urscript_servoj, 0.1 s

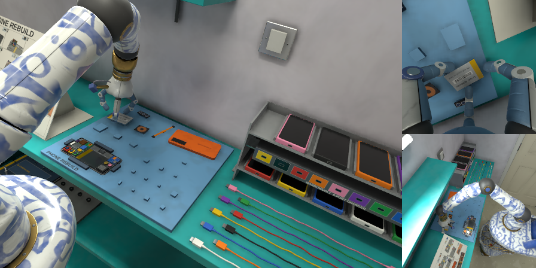R joints 7 53 37 82 -24 53 -6, 580 184 843, -3 16 -99, 80 60 8, 59, tips 0 -37 140, 33 19 140, -32 19 140. Torso joints 504. Base. Camera -34 -390 1375, 76 30 -57, 47 -87 17
servoj([0.1283, 0.9202, 0.6373, 1.4320, -0.4197, 0.9189, -0.1028])
rq_move(149)
set_thumb([0.000, -0.037, 0.140])
set_index([0.033, 0.019, 0.140])
set_middle([-0.032, 0.019, 0.140])
set_torso([0.504])
set_base([0.000, 0.000, 0.0000])

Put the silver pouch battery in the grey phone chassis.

servoj([0.1124, 0.9438, 0.6333, 1.3921, -0.4165, 0.9232, -0.0953])
set_thumb([0.000, -0.038, 0.140])
set_middle([-0.033, 0.019, 0.140])
set_base([0.000, 0.000, -0.0001])
